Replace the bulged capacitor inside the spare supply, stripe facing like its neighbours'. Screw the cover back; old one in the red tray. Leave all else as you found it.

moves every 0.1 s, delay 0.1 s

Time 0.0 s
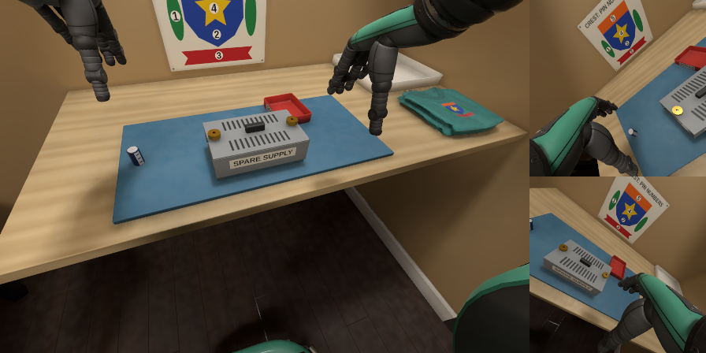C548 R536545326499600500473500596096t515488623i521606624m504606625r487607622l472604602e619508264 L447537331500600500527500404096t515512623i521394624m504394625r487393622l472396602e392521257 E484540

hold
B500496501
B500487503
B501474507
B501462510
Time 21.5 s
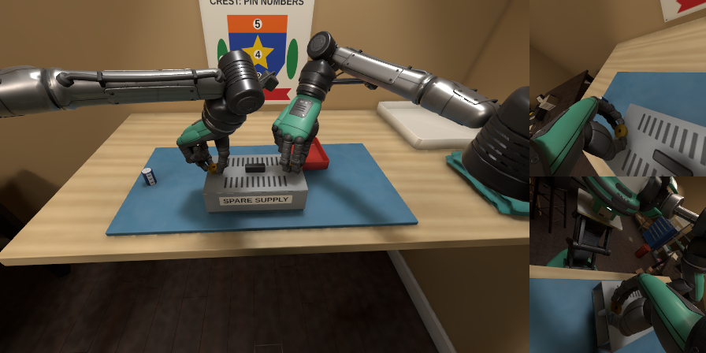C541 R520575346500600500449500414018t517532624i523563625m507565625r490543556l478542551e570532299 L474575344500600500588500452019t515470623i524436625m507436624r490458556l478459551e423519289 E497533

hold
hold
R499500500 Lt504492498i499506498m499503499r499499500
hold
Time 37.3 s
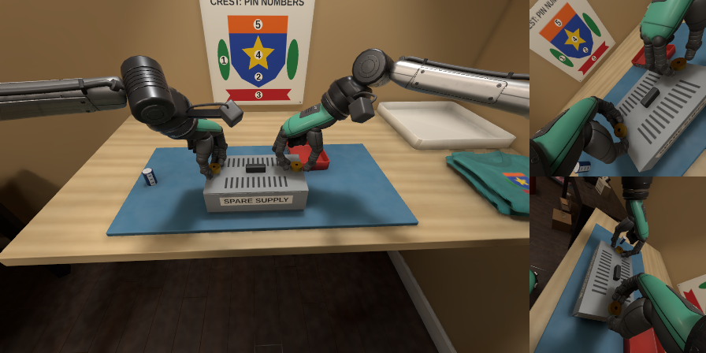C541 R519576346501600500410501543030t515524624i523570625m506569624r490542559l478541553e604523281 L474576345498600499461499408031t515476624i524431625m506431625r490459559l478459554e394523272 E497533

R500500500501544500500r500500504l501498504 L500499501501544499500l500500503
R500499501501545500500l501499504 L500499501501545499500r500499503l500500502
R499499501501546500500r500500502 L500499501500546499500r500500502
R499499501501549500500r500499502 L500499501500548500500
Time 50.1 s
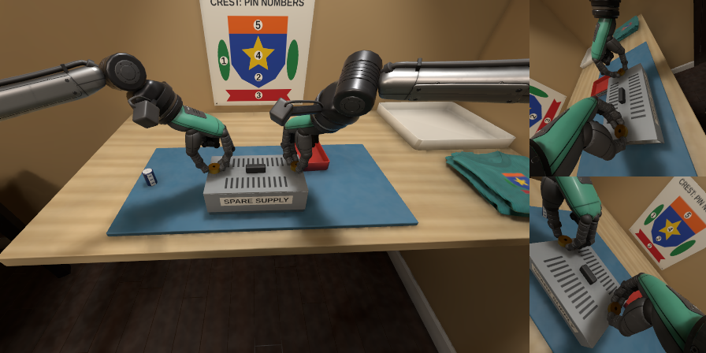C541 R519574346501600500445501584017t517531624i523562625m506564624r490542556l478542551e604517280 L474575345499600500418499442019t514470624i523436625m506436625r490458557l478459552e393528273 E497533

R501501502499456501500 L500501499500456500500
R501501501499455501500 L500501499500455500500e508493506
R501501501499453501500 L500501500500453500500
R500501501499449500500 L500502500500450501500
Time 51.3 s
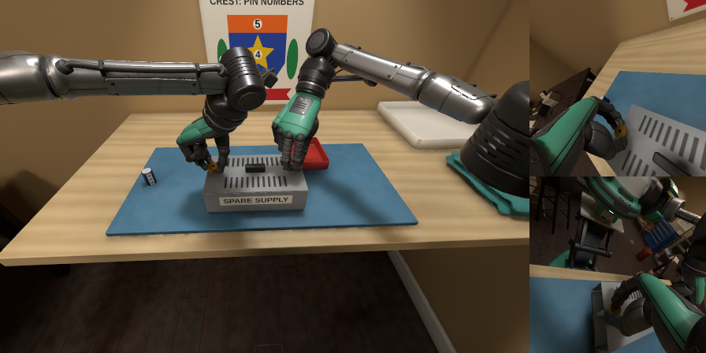C541 R519574346499600500450500414018t515531624i523562624m507565625r490543556l478542551e569530299 L474575345500600500588500453019t515470624i523436625m506436624r490458556l478458551e424515289 E497533

R498493500 L499493500e503489497
R498491499500500500500 L499491500e503489497
R499493498t500509498i500497500m499493497 L499493500e502491497
R500492500t500508498i500498500 L501492500
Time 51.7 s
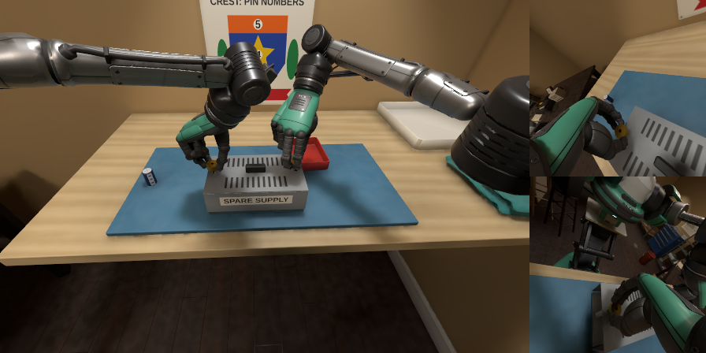C541 R519572346500600500451500413018t514531624i523562624m507566626r490543556l478542551e569529299 L474572345499600500589501454019t515470624i523436625m506437624r490458556l478458551e425511287 E497533

Rt501508498 L501497499
hold
hold
hold
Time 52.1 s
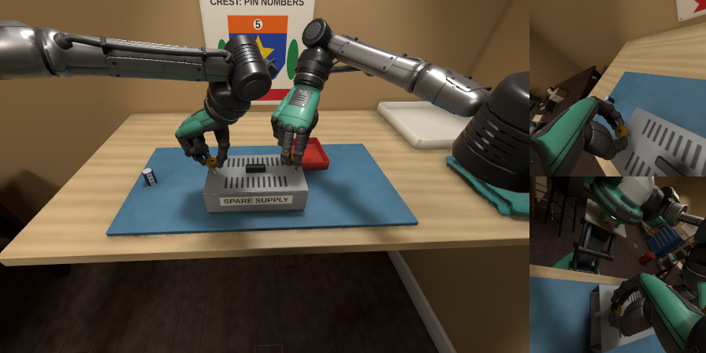C541 R519571346500600500451500413018t515530624i523562625m506565625r490543556l478542551e568529299 L474571345499600500589501454019t515470624i523436625m506437624r490458556l478458551e426511287 E497533

hold
R500500499
hold
R501500500 Lt500485495r500499500
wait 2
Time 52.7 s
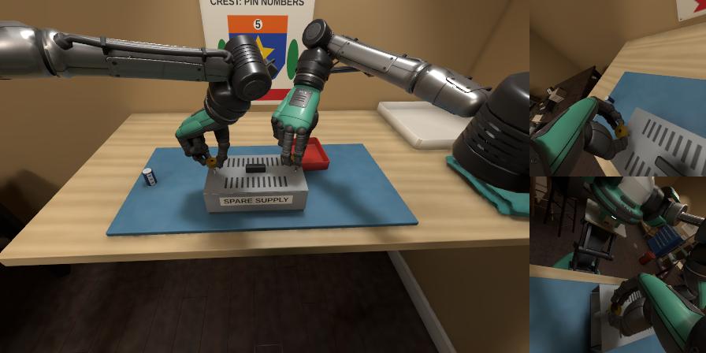C541 R519571346500600500451500413018t515530624i523562625m506565625r490543556l478542551e568529299 L474571345499600500589501454019t515470624i523436625m506436624r490458556l478458551e426511287 E497533

R501498499500507500500 L495497499500508500500
R503496499500516500500 L490496497500516500500
R507497500500527500500 L483500495500523500500
R511500500500536500500 L478506494500528500500e458500479
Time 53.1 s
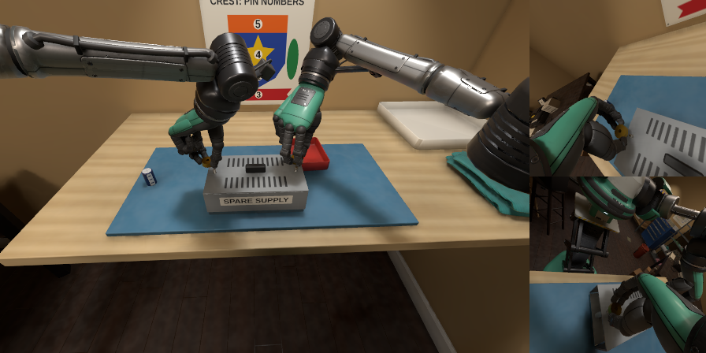C541 R521570347500600500432500426018t515530624i523562625m506565625r490543556l478542551e576529297 L470571344499600500577501437019t514470624i523436625m506436624r490457556l478458551e417510284 E497533

R513503500500541500500t500510497i500497499 L477510494500531500500
R514504500501542500500t501512496e551499475 L480512494500531499500
R514505500501542500500t501514496i499496498m500492497e546497474 L484515495500531499500
R513505500501542501500i499495499e542497471 L488517497500531500500
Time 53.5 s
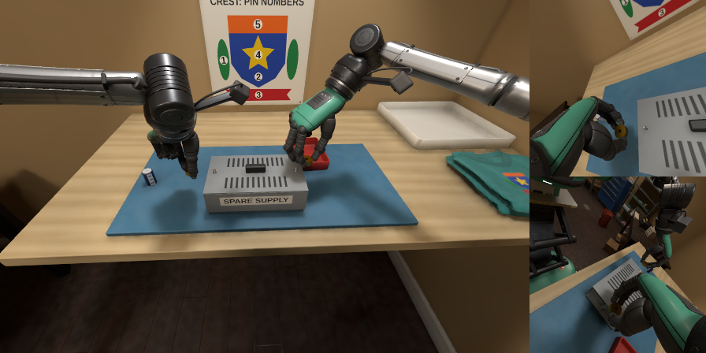C541 R527572347501600500402501479018t515531624i524562625m506565625r490543556l478542551e597529288 L461576342500600500541500409019t514470624i523436625m506436625r490457556l478458551e399514273 E497533

R512505500500542501500t500514496i499494498m500490496e536496471 L492520498500530500500
R511505500500542500500 L496522499501527500500
R509508500500542500500 L498528500501516500500
R508508501501542500500 L499529500
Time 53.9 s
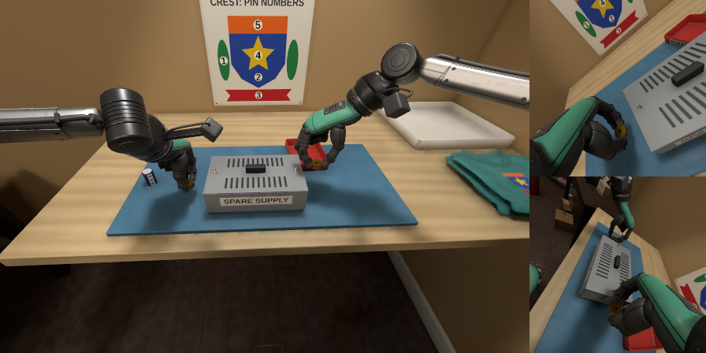C541 R531575347501600500408501540017t515531624i524561624m506565625r490543556l478542551e609527277 L459587341499600500505500400019t514470624i523436625m506436625r490457556l478458551e391521268 E497533

R507509501501543500500 L500524500
R506510500501543500500e505489492 L500517500
R504510500501543500500e499488498 L500509500500500500500
R503511500501542500500e494492505
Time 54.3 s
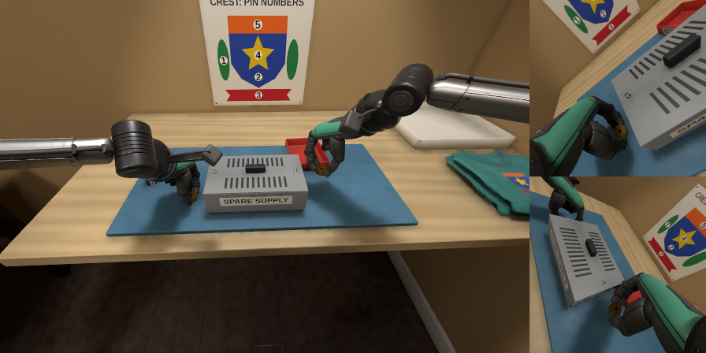C541 R533579347500600500449500586017t515531624i524561624m506565625r490543556l478542551e612523273 L459594342500600501504501400019t514470624i523436625m506436624r490457556l478458551e391524269 E497533

R502514501501540500500e489495511 Le500497500
R501517502500536500500
R500521502500522500500
R500525501
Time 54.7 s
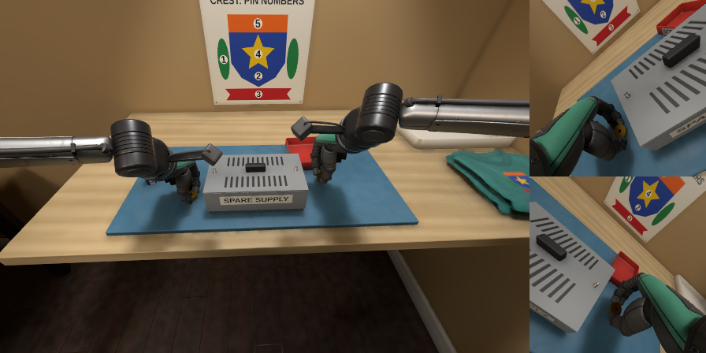C541 R534586347500600500495500600017t515531624i524561624m506565625r490543556l478542551e608523278 L459594341500600501504501400019t514470624i523436625m506436624r490457556l478458551e391523269 E497533

R500523500t501512496i499496499m500492497
R500517500t500510498i500498500m500493498
R500508501
R500503500i500497499
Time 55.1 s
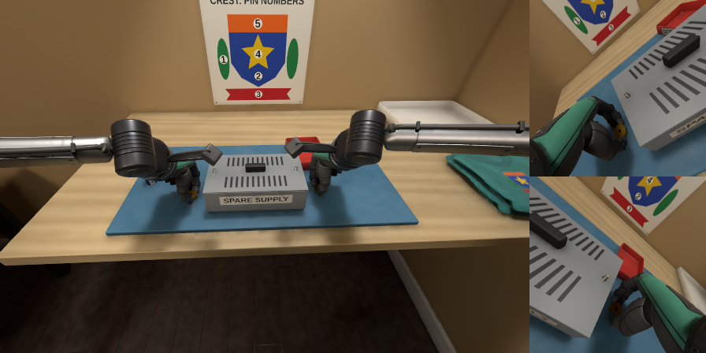C541 R534593347500600500495500600018t515530624i524561625m506565625r490543556l478542551e607525279 L459594341500600501504501400019t514470624i523436625m506436624r490457556l478458551e391523269 E497533

Rt501513497i499496499
Rt501514496m499492497
Rt501516495i499495499m499491497 L500500501500500500500
hold
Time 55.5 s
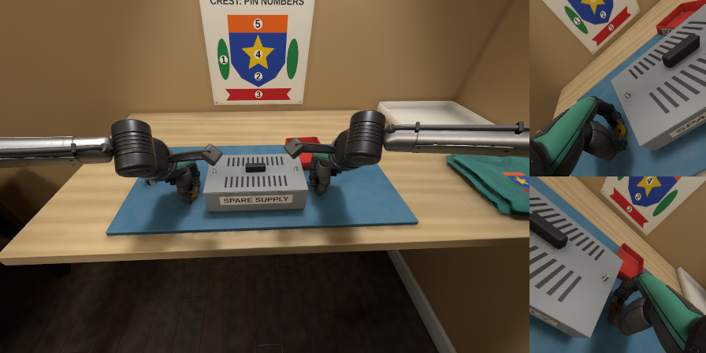C541 R534593347500600500495500600017t515531624i524561625m506565625r490543556l478542551e607525279 L459594342500600501504501400019t514470624i523436625m506436624r490457556l478458551e391523269 E497533

Rt501515495i499495498
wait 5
Rt501514496 Lt502486496m500507498
Rt500507498i500498499m500496498 L500501500t501493498i500503499m500503499
R501502500t500499500i500501500m500500501 L500501499499500500500t500501500i500499500m500500499
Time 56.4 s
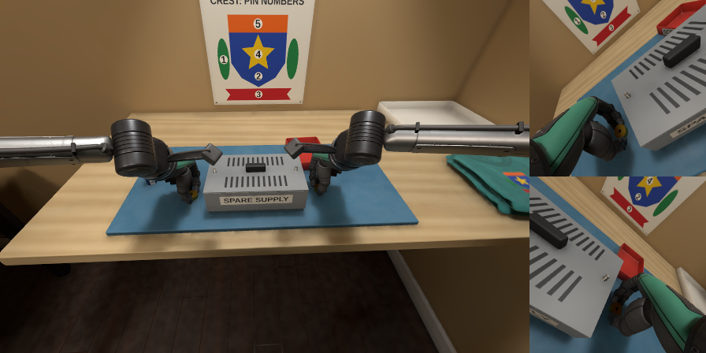C541 R534593347500600500495500600017t515531624i524561624m505565625r490543556l478542551e607525279 L459593342500600501504501400019t514470624i524436625m506436625r490457556l478458551e391523269 E497533

R501501500m500501500 Lm500499500
R501499500t500499500i500502500m500502500 L499499500t500501500i500498500m500498500
R501493500t500498500i500502500m500502499 L499492500t500502500i500498500m500498500
R502485499t500497500i500503500m500503500 L500484500t500503500i500497500m500497500
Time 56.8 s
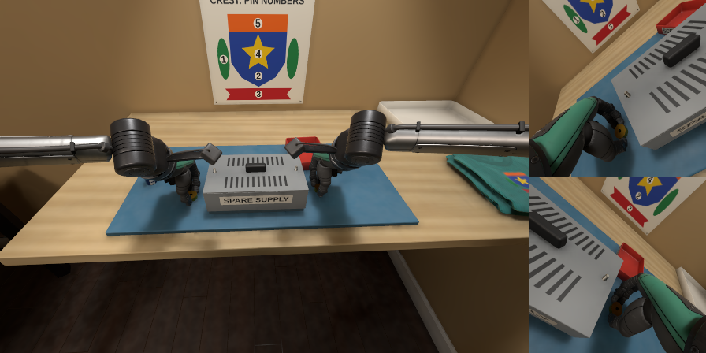C541 R534592346500600500495500600022t515528624i524563624m505567625r490543556l478542551e607525278 L459592341500600500504500400024t514473624i524434625m506434625r490457556l478458551e391522268 E497533

R507476495500495500500t500493500i500508500m500506500r500498503l500499501 L502474500t500505500i500496500m500496500r500502503l500501501
R513470492500489500500m501505500r500498506l501498505 L505466500t501504500i500496500m500496500r500502506l501502505
R519466489500486500500i500506501m501503500r500498506l500498504 L513461501m500497500r500502506l500502504e508482502
R522466487499485500500r500500503l500500504 L523462502m500498501r500500503l501502504
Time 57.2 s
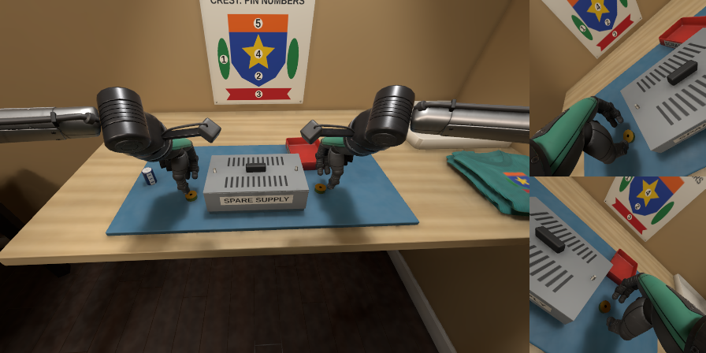C541 R539580344500600500482500598035t515522624i524571625m506572625r490540561l478540555e614523271 L462579341500600500504500400033t515477624i524430625m506429624r490460561l478460555e393517268 E497533

R522469488499485500500r500500502l500499504 L535471504r500500502l501502503
R518473490499487500500r500500502l501499504 L543482505i500499500r500500502
R513480493500490500500r500499503 L547490506r500500502l500500502e536488525
R508487495500494500500r500500502 L546494506r500500502e538489523
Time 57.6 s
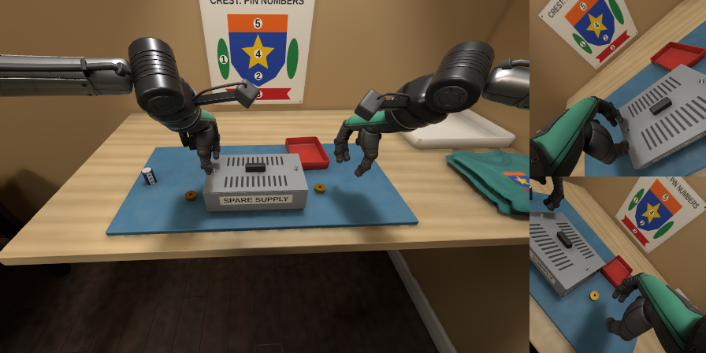C541 R547569339500600500464500593036t515521624i524572626m506572625r490540564l479539559e620524261 L479570343500600500504500400034t515477624i524429625m506428625r490460564l479462558e405511277 E497533

R504494497500497500500r500500502 L542496505t500500501r500500502e534493519
L536497504l500499501e530496515
Re499497500 L526498503r500500501
L516499502
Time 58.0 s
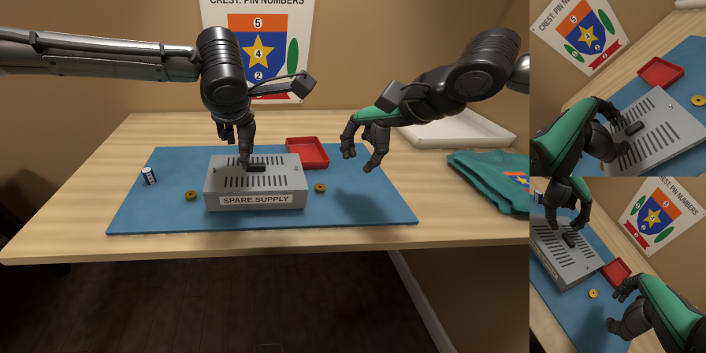C541 R548567339500600500462500592036t515521624i524572626m506572625r490540566l479539559e621524259 L494568345500600500504500400034t515478625i524428625m506428625r490460566l478461559e418508283 E497533

L507499501
hold
L500499500
hold
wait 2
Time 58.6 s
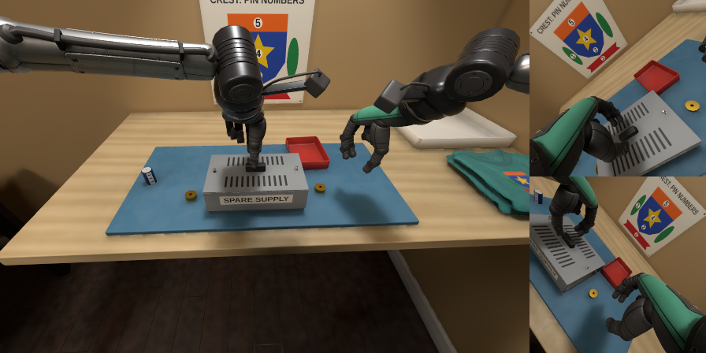C541 R548567339500600500462500592036t515521624i524572626m506572625r490540566l479539559e621524259 L497568345500600500504500400034t515477625i524428625m506428625r490460566l478461559e420508284 E497533

L500507500t500496500i500504501m500505500
L501515500t500493500i500507501m500508500
L502518500t500488500i500512500m500512500
R500499500 L501516500t500497499i500503499m500501499
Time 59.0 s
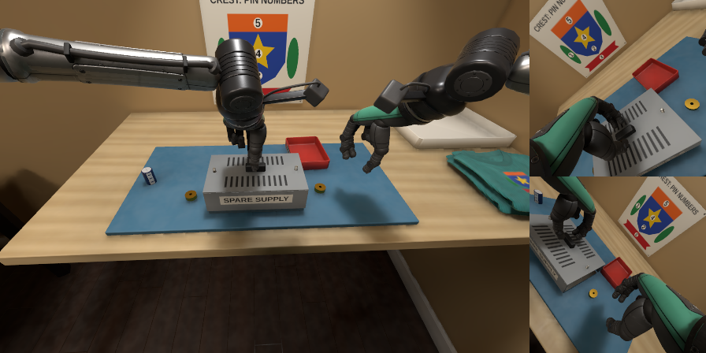C541 R548567339500600500462500592036t515521624i524572626m506572625r490540566l479539559e621524259 L497573346500600500504500400020t515471625i524435626m506436626r490460566l478461559e420511285 E497533

L500510500t501492498i499505499m500503499r500500499
L500503500t500496500i500505500m500505500r500500501
L500500500500499500500t500498500i500504500m500504500
Lt500504500m500504500r500500501
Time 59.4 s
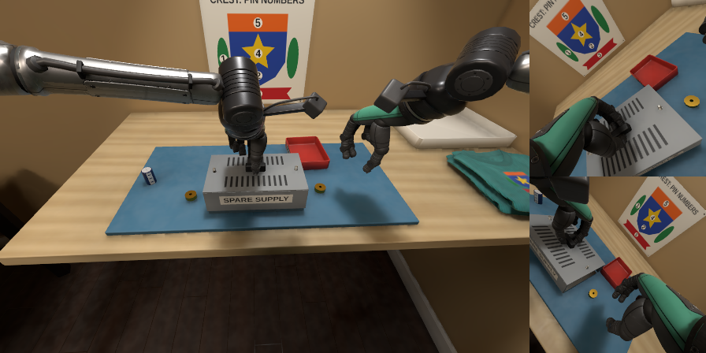C541 R548567339500600500462500592036t515521624i524572626m506572625r490540566l479539559e621524259 L497576346500600500505500400012t515467625i524440626m506440626r490460566l478461559e420512286 E497533

Lt500496499i500502499m500501499r500500499
L500499499t501489497i499504498m500503498r500500497l501500498
L500495499t501485496i499506498m500505497
L500491500t501487496i499507498r500500497l501499497
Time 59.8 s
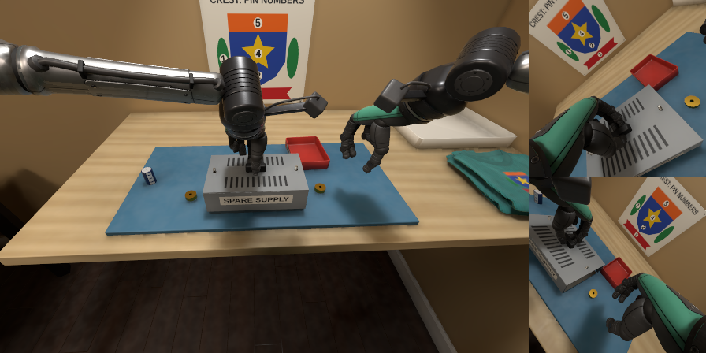C541 R548567339500600500462500592036t515521624i524572626m506572625r490540566l479539559e621524259 L497575345500600500505500400010t515465624i524441625m507440625r490460564l479461558e420512286 E497533

L500489500i499508498m499507497r500500497
L500490500r500500497l500500498
L500493500r500500497l500500498
Lr500500497l500500498
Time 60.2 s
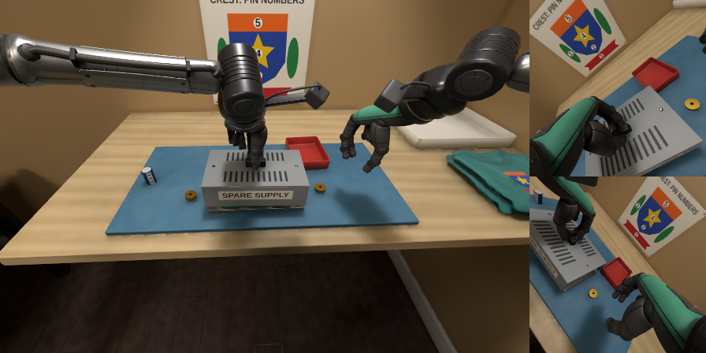C541 R548567339500600500462500592036t515521624i524572626m506572625r490540566l479539559e621524259 L497572346500600500505500400009t515466624i524441625m506441625r490460561l479460555e420511285 E497533

hold
Lr500499497l500499498
hold
hold
L500491499t501487496m500506498r500499499l500499498
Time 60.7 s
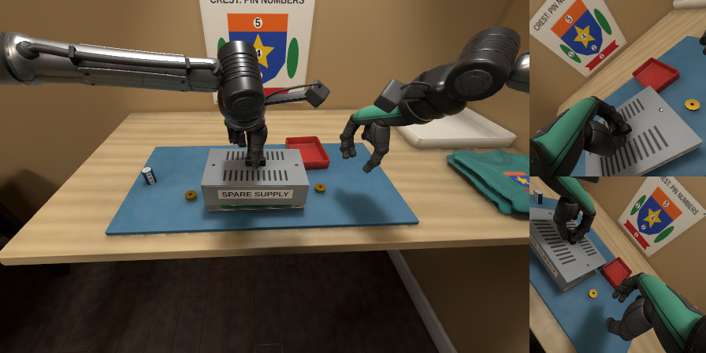C541 R548567339500600500462500592036t515521624i524572626m506572625r490540566l479539559e621524259 L497572346500600500505500400009t515466624i524441625m506441625r490459557l478459552e420510285 E497533

L500482500e500491496
L498470504e501488495
L496464510r499499499e501490496
L492469525e503495499
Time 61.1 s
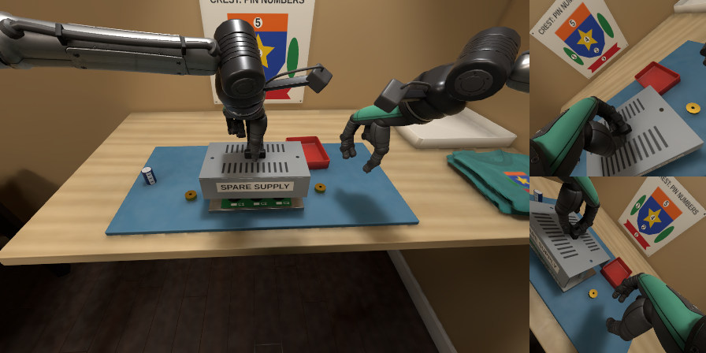C541 R548567339500600500462500592036t515521624i524572626m506572625r490540566l479539559e621524259 L497563347500600500505500400009t515466624i524442625m506441625r490458557l478458551e420507284 E497533

L487480539500500499500e507502504
L484493548e508510507
L483502550e511513509
L483510549e514515510
